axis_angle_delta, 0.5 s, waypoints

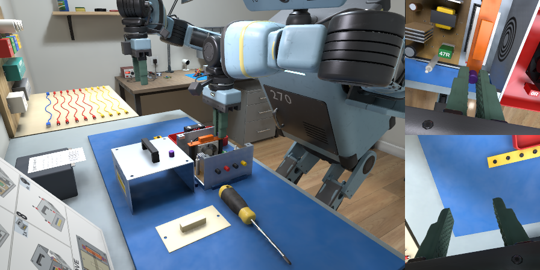R 547 -221 200, 0 0 -100, -1 100 0, 50. L 421 43 91, 0 0 -100, 0 -100 0, 11. Base. Camera 768 583 365, -44 -80 -40, -88 48 -1

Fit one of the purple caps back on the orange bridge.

right position: 0.0 0.0 0.0
left position: 0.0 -0.1 -1.3; rotation: -0.79 -0.59 -0.18 0.2; gripper: 0.0
base: 0.0 0.0 0.0
